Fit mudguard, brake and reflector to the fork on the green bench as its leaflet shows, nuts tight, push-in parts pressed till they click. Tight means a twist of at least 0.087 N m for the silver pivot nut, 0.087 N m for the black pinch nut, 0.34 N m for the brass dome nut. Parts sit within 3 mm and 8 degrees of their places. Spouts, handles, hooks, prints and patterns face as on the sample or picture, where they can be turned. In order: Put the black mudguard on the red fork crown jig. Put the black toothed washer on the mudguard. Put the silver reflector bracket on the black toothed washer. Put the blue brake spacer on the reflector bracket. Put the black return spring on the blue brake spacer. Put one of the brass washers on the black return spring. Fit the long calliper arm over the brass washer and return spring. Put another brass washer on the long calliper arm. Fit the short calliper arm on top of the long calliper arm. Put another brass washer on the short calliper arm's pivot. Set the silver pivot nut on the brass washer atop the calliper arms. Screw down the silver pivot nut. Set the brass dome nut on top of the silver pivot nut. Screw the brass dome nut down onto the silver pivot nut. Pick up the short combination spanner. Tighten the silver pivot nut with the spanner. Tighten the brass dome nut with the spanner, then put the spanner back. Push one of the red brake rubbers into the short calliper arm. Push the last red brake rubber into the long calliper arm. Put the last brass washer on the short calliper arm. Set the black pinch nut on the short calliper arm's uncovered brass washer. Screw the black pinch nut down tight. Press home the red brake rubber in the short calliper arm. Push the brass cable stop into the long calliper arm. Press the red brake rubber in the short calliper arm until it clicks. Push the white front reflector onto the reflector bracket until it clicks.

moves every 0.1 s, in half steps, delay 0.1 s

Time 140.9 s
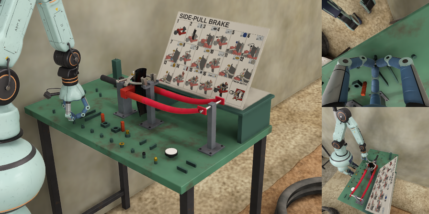C525 R410698649500600500522500597005t500490631i509505632m491505631e393554624

R563420521
R568418523
R575418523
R578422520
R579426516
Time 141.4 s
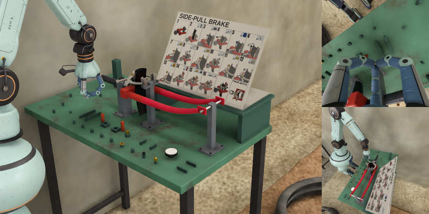C525 R427677655500600500522500597005t500490631i509505632m491505631e390548613

R584428515
R587434512
R591442507
R595450502
R594460498
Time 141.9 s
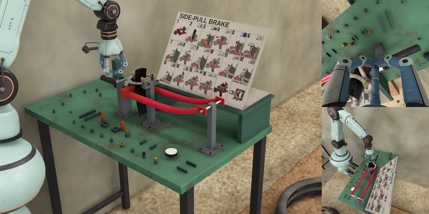C525 R450658658499600500522500597005t500490631i509505632m491505631e394549611

R579474494
R556490493
R529498496
R509500499
hold
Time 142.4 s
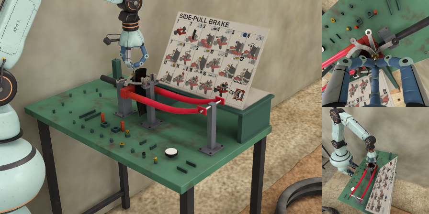C525 R468652657499600500522500597005t500490631i509505632m491505631e403553613

hold
R500502500
R500506500
R500510500
R498510499
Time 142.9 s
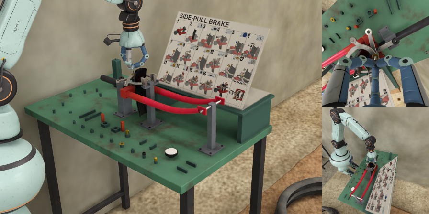C525 R468652657500600500522500597005t500490631i509505632m491505631e403553613

R500510500
R500512500
R500512500
R500512500
R500512500
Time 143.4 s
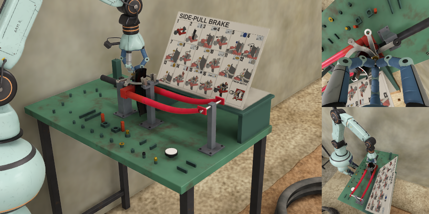C525 R468655657500600500522500597005t500490631i509505632m491505631e404554614

R500512500
R500510500
hold
hold
R500500500500502500500t500504497i494496496m506497496
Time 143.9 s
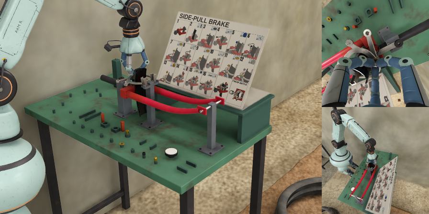C525 R468658657500600500522500597005t500490632i509505632m491505631e404555615

Rt500502499i498498499m503499499
R499500502500504500500t500499500i501500500m499500500
R497500501500506500500t500497500i502502500m498501500
R497500503500510500500t500495500i504503500m496502500
R496502505500514500500t500485501i512508500m488508500
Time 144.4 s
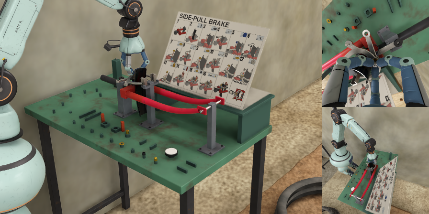C525 R468658657500600500526500597009t500487632i511506632m489506632e404554614

R495502507500520500500t500486501i512507501m485509500
R493502508500526500500m490506500
R493500508500528500500m496502501
R499500508500526500500i502501500
R528500506500516500500
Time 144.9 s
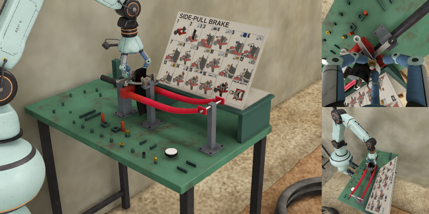C525 R466658659500600500546500589039t500472633i523514633m475514632e404554615

R550502503
R526502510
R489500519
R476498525
R488500528
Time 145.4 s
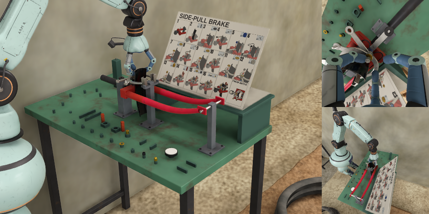C525 R470658662500600500550500586042t500469634i524514633m476514633e407557617

R501502526t500505498
hold
R488502481t500505498
R473500450t500504499
R504498461
